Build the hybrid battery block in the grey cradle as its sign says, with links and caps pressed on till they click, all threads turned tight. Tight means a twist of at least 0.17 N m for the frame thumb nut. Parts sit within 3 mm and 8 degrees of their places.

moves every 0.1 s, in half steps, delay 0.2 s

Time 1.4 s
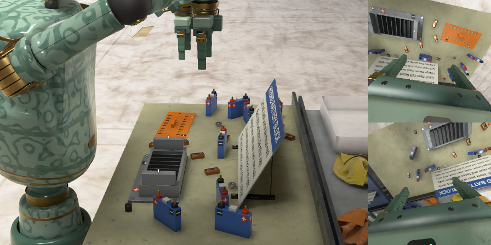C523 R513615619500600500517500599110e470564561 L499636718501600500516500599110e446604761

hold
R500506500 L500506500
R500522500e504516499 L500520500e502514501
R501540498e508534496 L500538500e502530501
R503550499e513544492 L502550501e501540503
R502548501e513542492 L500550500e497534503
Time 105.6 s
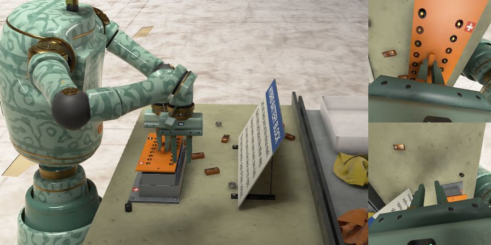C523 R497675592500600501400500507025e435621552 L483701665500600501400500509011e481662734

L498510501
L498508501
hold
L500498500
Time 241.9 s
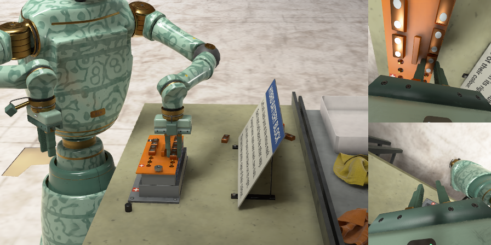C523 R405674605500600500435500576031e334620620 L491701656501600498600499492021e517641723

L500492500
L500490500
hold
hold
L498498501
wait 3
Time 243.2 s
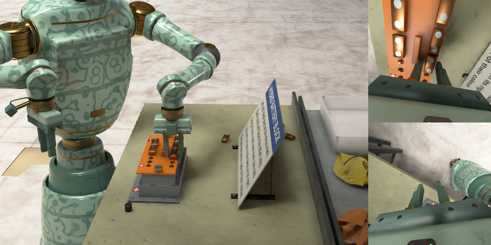C523 R405674605500600500435500576031e334620620 L491701656501600498600499492031e517641723

L503462505
L511444519500502500507
L532446553500504500500
L552466588503506500500
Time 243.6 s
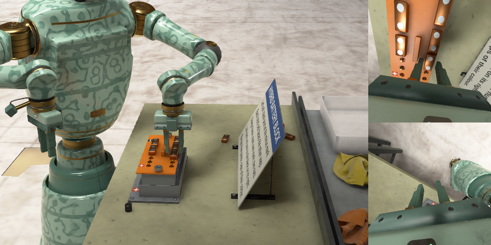C523 R405674605500600500435500576031e334620620 L492695658501600498600499491038e520637725

L563492607503508500500
L565514613503508500500
L564526616501508502500
L564530616501508502500
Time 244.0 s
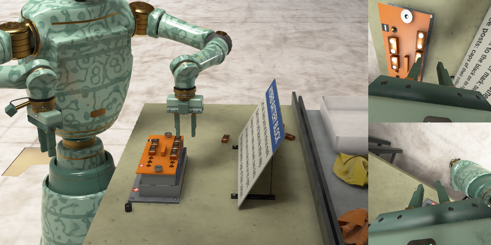C523 R405674605500600500435500576031e334620620 L504692678501600499599499486038e531635745

L567532617503508500500
L566530615503508500500
L563530614503508500500
L563530614500506500500
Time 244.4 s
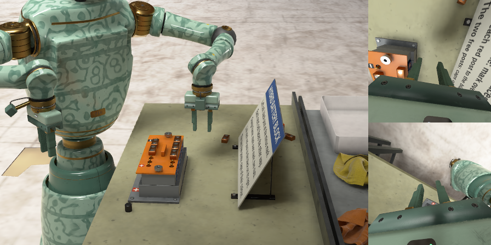C523 R405674605500600500435500576031e334620620 L517698702500600499598500480038e534635771

L565530613500506500500
L561532608502508499500
L556538600503508500500
L546542583
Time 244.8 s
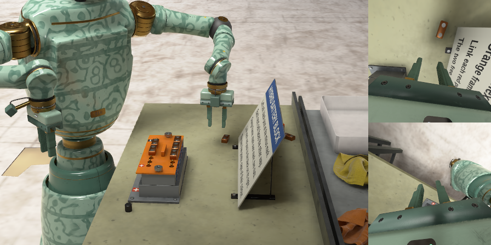C523 R405674605500600500435500576031e334620620 L531705725500600500597500475038e531631795

L530542553500502500500
L513534525
L503518508
L500504500
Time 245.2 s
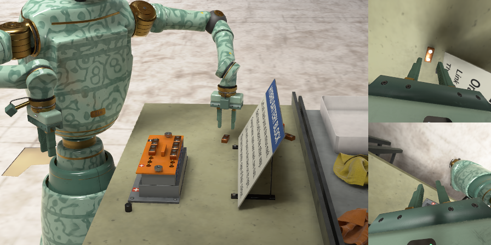C523 R405674605500600500435500576031e334620620 L537713738500600500596501473038e528629802

hold
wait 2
L500500500500502500500
L499500498
L499498498500500500500
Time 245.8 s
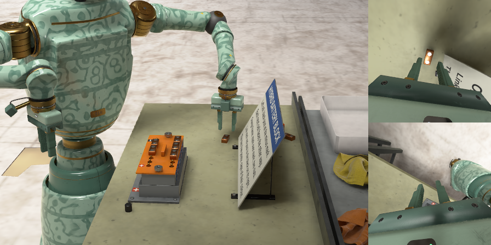C523 R405674605500600500435500576031e335620620 L538714738500600500596500472038e528629802

hold
hold
L498500501
L498502501
L497516502
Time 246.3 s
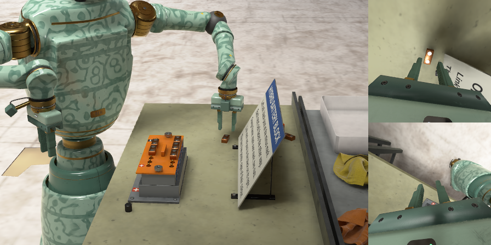C523 R405674605500600500435500576031e334620620 L537714737500600500596500472038e528629802

L495536503500502500500
L495546503
L498544501499502498500
L498530501
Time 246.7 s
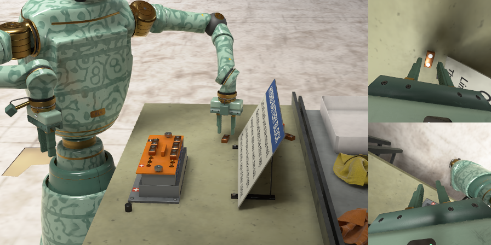C523 R405674605500600500435500576031e334620620 L537720738500600501596501471038e528632801

L498516501
hold
L500502500
L500500500500500500462
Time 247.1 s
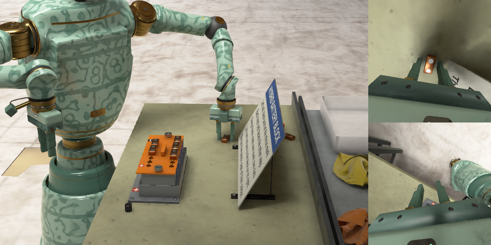C523 R405674605500600500435500576031e334620620 L537725738500600500596500471038e528634800

hold
hold
hold
hold
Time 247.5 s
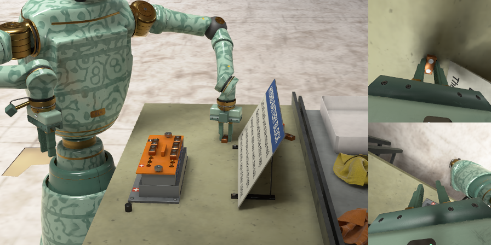C523 R405674605500600500435500576031e334620620 L537725738500600500596500471021e528634800

hold
L498476494
L493452483
L479436449500496500500
L467436415500494500500
L457438393500494500500
